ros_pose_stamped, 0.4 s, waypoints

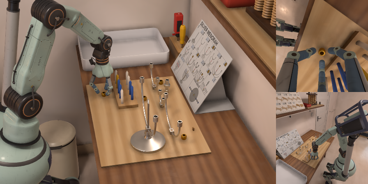R 323 192 40, 0 0 -100, 100 -9 0, 39, tips 0 -27 147, 24 13 146, -24 14 147. Base. Camera 27 -1601 1201, 21 81 -54, 97 -25 0
pose: {position: {x: 0.3232, y: 0.1918, z: 0.0404}, orientation: {x: 0.739, y: 0.673, z: -0.002, w: 0.001}}
gripper: {position: 0.0386}
thumb: {thumb_x: 0.0000, thumb_y: -0.0270, thumb_z: 0.1467}
index: {index_x: 0.0238, index_y: 0.0134, index_z: 0.1463}
middle: {middle_x: -0.0238, middle_y: 0.0138, middle_z: 0.1469}
base: {forward: 0.0000, left: 0.0000, turn_left: 0.000}

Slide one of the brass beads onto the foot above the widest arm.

pose: {position: {x: 0.3233, y: 0.1919, z: 0.0296}, orientation: {x: 0.739, y: 0.673, z: -0.002, w: 0.001}}
gripper: {position: 0.0388}
thumb: {thumb_x: 0.0000, thumb_y: -0.0269, thumb_z: 0.1466}
index: {index_x: 0.0239, index_y: 0.0135, index_z: 0.1463}
middle: {middle_x: -0.0238, middle_y: 0.0139, middle_z: 0.1468}
